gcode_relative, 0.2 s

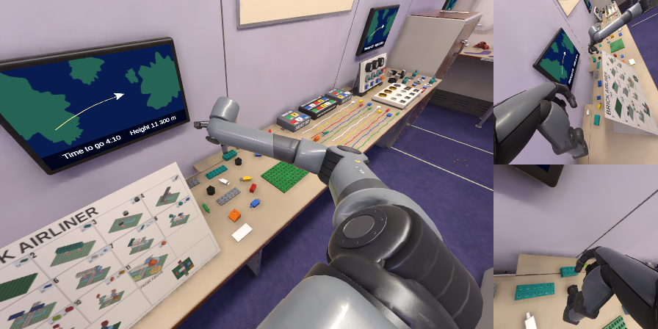R 653 -397 901, -6 3 -100, 80 -59 -6, 27, tips 17 16 109, 26 74 109, 6 44 75, -13 40 67. L 507 308 1200, 0 1 -100, -58 81 0, 25, tips 18 -18 107, 27 -75 109, 6 -44 75, -13 -40 67. Base. Head -40 42. Camera 114 -54 1383, 57 -48 -67, -64 -77 0

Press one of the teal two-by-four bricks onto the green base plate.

T1 G91 G1 X18.1 Y-34.4 Z-27.5 A0.1 B0.4 C-4.4 S25.4
T1 M100 (thumb) 0.4 0.1 -2.2
T1 M100 (index) 0.1 4.2 1.1
T1 M100 (middle) 0.0 0.0 1.9
T2 G91 G1 X0.0 Y0.0 Z0.0 A0.0 B0.0 C0.0 S25.7
